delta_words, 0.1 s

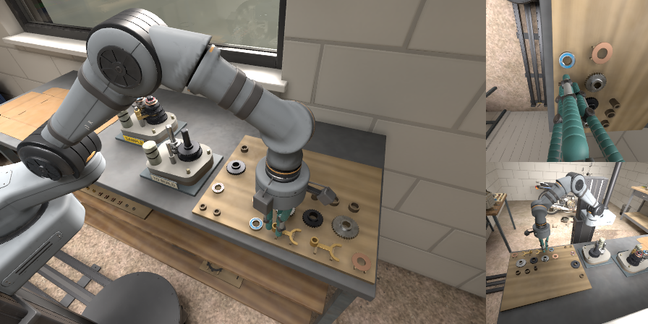R 56 519 301, -1 100 0, -36 0 93, 16. Base. Camera 557, -3 70 71, 100 4 0

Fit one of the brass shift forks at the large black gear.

R left 1 up 12 away 1 tipaway 0 close 8 B500500500
